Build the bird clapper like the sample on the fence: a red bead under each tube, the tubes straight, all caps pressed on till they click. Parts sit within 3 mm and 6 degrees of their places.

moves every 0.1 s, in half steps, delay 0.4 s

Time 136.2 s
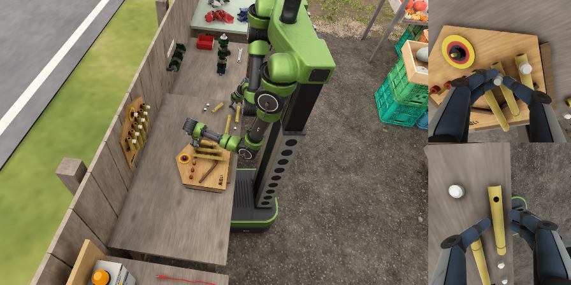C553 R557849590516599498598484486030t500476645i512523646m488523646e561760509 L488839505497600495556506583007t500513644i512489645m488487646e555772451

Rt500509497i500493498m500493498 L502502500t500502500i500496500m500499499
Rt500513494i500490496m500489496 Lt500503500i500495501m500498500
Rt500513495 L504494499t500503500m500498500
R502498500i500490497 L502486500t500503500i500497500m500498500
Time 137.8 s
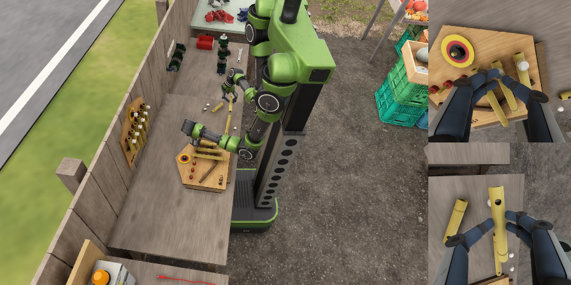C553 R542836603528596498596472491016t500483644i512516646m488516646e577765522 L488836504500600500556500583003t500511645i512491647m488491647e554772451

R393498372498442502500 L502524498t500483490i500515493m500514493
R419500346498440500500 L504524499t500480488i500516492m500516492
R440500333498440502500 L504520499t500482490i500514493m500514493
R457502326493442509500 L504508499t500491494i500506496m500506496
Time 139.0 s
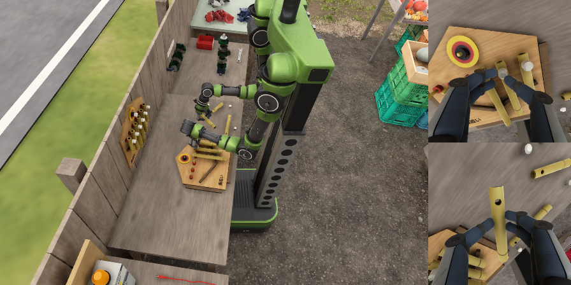C553 R499832552517597516572476565016t500483644i512516646m488516646e588769556 L486835502499600499556501583019t500520645i512484646m488482646e554772451

R497500321498456500500 L426492339480500513500
R497500321498458500500 L428492339478500513500
R495500321498460500500 L430492338478500513500
R489500324498462498500 L431494340478500513500
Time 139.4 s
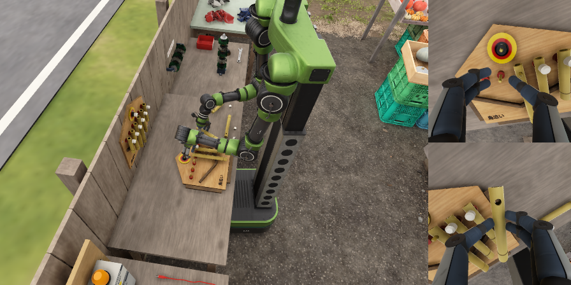C553 R497832523509598516553482583016t500483644i512516646m488516646e582770564 L476831480494600492556510582030t500524646i512477647m488477647e554772449

R484502329498464498500 L431494344480500513500
R478506346498470498500 L435494356483500510500
R477514368498476500500 L444494375487500508500
R481524410498484500500 L456494403491500505500
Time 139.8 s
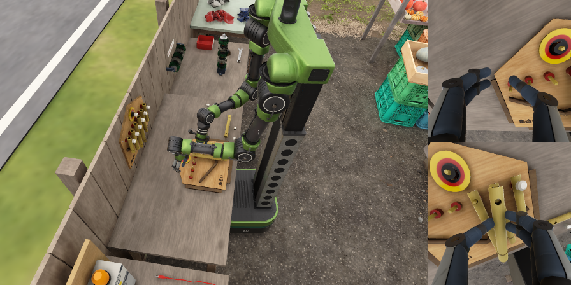C553 R496832494505598518533482593016t500483644i512516646m488516646e567772559 L464830454487597482555523581030t500524645i512477647m488477647e549771447

R486528445 L470496434
R495522477 L485496464496500503500
hold
hold
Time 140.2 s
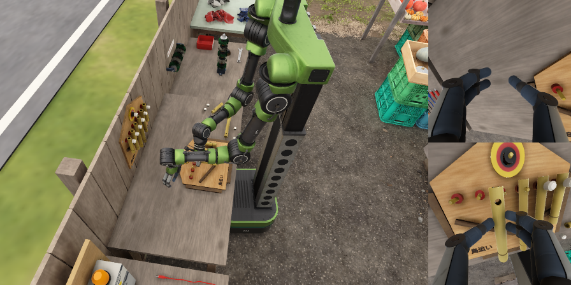C553 R492834470503598519517481597016t500483644i512516646m488516646e552771543 L454830431482595474553532578030t500524645i512477647m488477647e541770443

hold
R500500502
hold
hold
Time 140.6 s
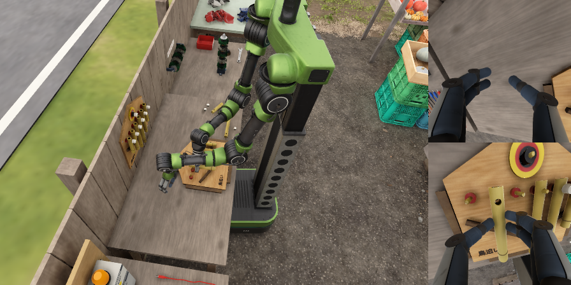C553 R491837465502598518515482597016t500483644i512516646m488516646e548769538 L451829425481594472553534578030t500524645i512477647m488477647e537768441

hold
L503498504
hold
L503498504
hold
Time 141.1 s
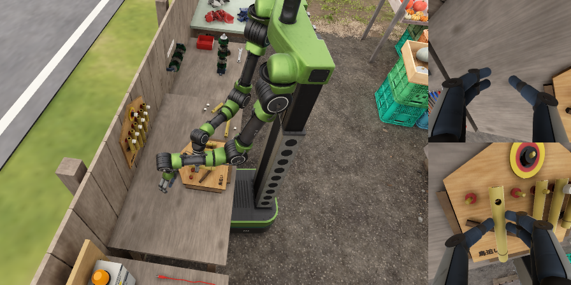C553 R491837465502598518515482597016t500483644i512516646m488516646e548769538 L450829425481594472553534578030t500524645i512477647m488477647e537768441

hold
R503500504t500511496
R503502504
R503506504t500510497i500490497
R503508504
R503512504
R502514502
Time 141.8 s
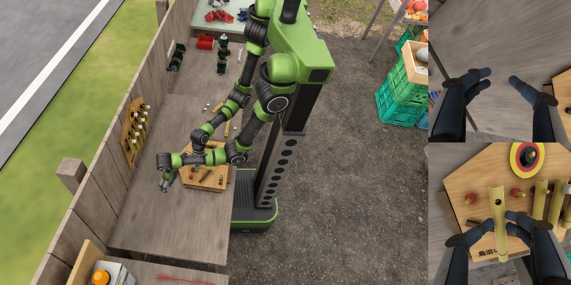C553 R491837465502598518515482597016t500483644i512516646m488516646e548769538 L451829425481594472553534578030t500524645i512477647m488477647e537768441

R502522502t500510497i500492497m500491497
R502528502
R502534502
R502534502t500507498i500494498m500494498
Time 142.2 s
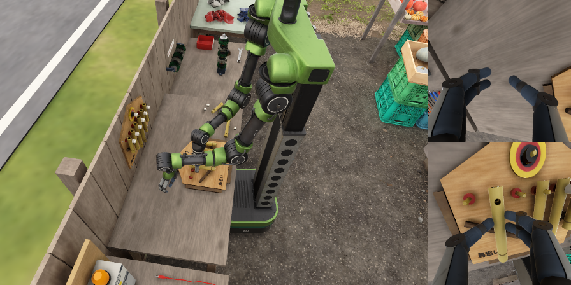C553 R491839465502598518515482597016t500483645i512516646m488516646e548769538 L451829425481594472553534578030t500524645i512477647m488477647e537768441

R502524502t500502499i500498499m500498499
R500514502t500499500i500501500m500501500
Rt500498500i500502500m500502500
R500498502t500498500i500502500m500502500
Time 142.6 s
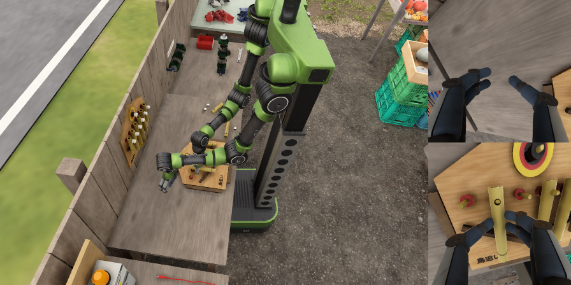C553 R491844465502598518515482597016t500482645i512516646m488516646e548769537 L451829425481594472553534578030t500524645i512477647m488477647e537768441

R502480502
R501456506t500497500i500503500m500503500
R492428525498498500500i500504500m500503500
R480414555t500497500m500503500 L503498506
